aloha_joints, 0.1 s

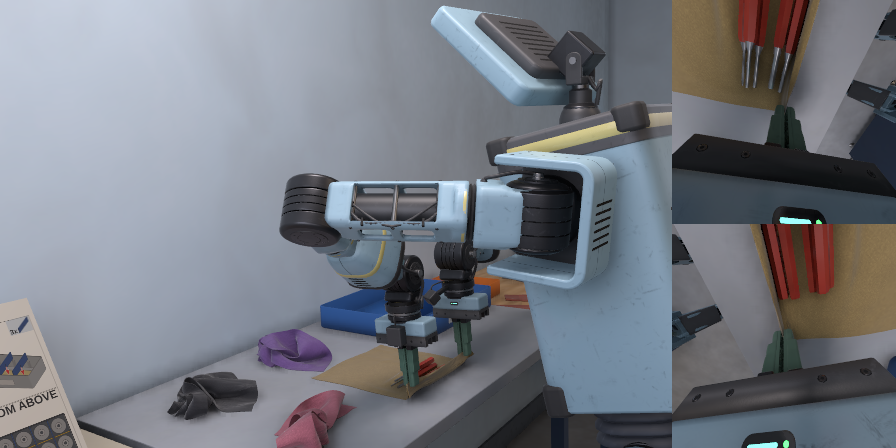R joints 93 31 -106 118 -103 76 -1, 330 -103 38, -8 0 -100, 100 0 -8, 2. L joints 108 27 -123 119 -96 60 1, 332 112 40, -7 -1 -100, -100 0 7, 2. Torso joints 495. Base. Camera -379 1241 534, 61 -78 -14, -79 -61 -5
[1.892, 0.477, -2.143, 2.072, -1.680, 1.056, 0.009, 0.02, 1.627, 0.540, -1.844, 2.057, -1.799, 1.332, -0.017, 0.02, 0.495, 0.000, 0.000, 0.000]

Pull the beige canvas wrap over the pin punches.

[1.895, 0.473, -2.124, 2.018, -1.588, 1.080, -0.080, 0.02, 1.636, 0.535, -1.823, 2.002, -1.723, 1.346, -0.082, 0.03, 0.495, 0.000, 0.000, 0.000]
